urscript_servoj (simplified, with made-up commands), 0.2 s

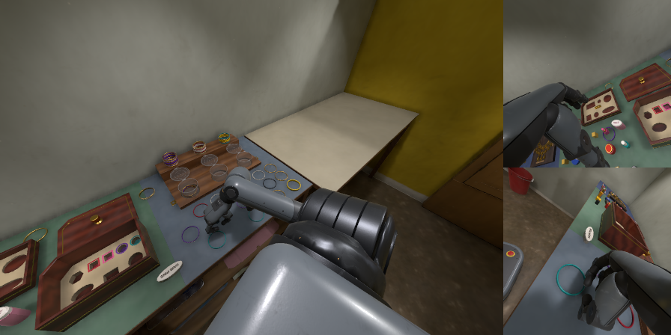R joints -18 36 -1 131 60 -80 -45, 381 -251 30, 0 -4 -100, 42 91 -3, 4, tips 17 32 108, 25 61 109, 6 44 74, -13 40 66. L joints 104 100 -86 108 -86 66 -148, 537 273 383, 0 0 -100, -100 0 0, 96, tips 17 13 122, 29 -106 123, 6 -107 125, -18 -107 121. Torso joints 656. Base. Head -54 43. Camera 98 -67 630, 43 -59 -68, -81 -59 0
right: servoj([-0.3179, 0.6252, -0.0236, 2.2891, 1.0480, -1.3945, -0.7872])
right: rq_move(245)
right: set_thumb([0.017, 0.032, 0.108])
right: set_index([0.025, 0.061, 0.109])
right: set_middle([0.006, 0.044, 0.074])
right: set_ring([-0.013, 0.040, 0.066])
left: servoj([1.8065, 1.7526, -1.5003, 1.8836, -1.5005, 1.1507, -2.5870])
left: rq_move(0)
left: set_thumb([0.017, 0.013, 0.122])
left: set_index([0.029, -0.106, 0.123])
left: set_middle([0.006, -0.107, 0.125])
left: set_ring([-0.018, -0.107, 0.121])
set_torso([0.656])
set_base([0.000, 0.000, 0.0000])
set_head([-0.9422, 0.7520])

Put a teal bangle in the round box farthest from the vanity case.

right: servoj([-0.3576, 0.6241, -0.0098, 2.2983, 1.0982, -1.3893, -0.8465])
right: rq_move(244)
right: set_thumb([0.017, 0.031, 0.107])
left: servoj([1.8060, 1.7516, -1.5006, 1.8827, -1.5012, 1.1502, -2.5869])
